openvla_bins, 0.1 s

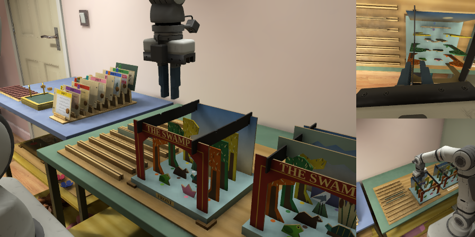R -19 -60 710, 2 94 35, 82 19 -55, 18. Base. Camera 411, -1 -94 -34

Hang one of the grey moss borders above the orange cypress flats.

142 126 132 129 97 116 42 128 128 128
